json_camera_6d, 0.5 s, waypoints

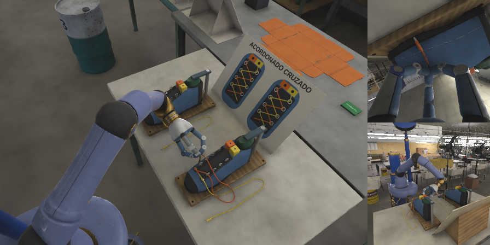R 56 116 864, 61 78 -12, 61 -56 -57, 0, tips 0 -6 133, 8 4 133, -5 3 134. Base. Camera 856, 0 -61 -79
{"arm": {"position": [0.056, 0.116, 0.864], "rotation": [0.510, -0.273, 0.815, 0.608, -0.556, -0.567], "gripper": 0.000, "thumb": [0.000, -0.006, 0.133], "index": [0.008, 0.004, 0.133], "middle": [-0.005, 0.003, 0.134]}, "base": [0.000, 0.000, 0.000]}

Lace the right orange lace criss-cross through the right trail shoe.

{"arm": {"position": [0.056, 0.116, 0.864], "rotation": [0.510, -0.273, 0.816, 0.608, -0.556, -0.567], "gripper": 0.013, "thumb": [0.000, -0.014, 0.133], "index": [0.013, 0.007, 0.132], "middle": [-0.012, 0.007, 0.132]}, "base": [0.000, 0.000, -0.001]}
